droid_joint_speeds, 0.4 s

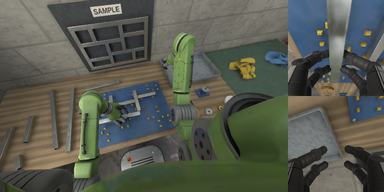R joints 14 -7 71 68 130 133 42, 586 -337 178, 44 -12 -89, 27 96 0, 35, tips 18 -25 146, 18 26 146, -18 25 146, -18 -25 146. L joints -14 -56 88 82 74 -136 -108, 354 28 73, -1 -37 -93, 100 -2 0, 19, tips 18 17 145, 18 -17 145, -18 -17 145, -18 17 145. Torso joints 675. Base. Camera 111 -33 679, 50 -12 -86, -25 -97 -1

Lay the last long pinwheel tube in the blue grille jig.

[-0.01, -0.01, 0.01, 0.01, -0.01, 0.01, 0.00, 0.73, 0.000, 0.000, 0.000, 0.000, 0.000, 0.000, 0.000, 0.000, 0.000, 0.000, 0.000, 0.000, 0.01, -0.01, 0.00, 0.01, 0.01, 0.00, -0.01, 0.97, 0.000, 0.000, 0.000, 0.000, 0.000, 0.000, 0.000, 0.000, 0.000, 0.000, 0.000, 0.000, 0.000, 0.055, -0.240, 0.009]
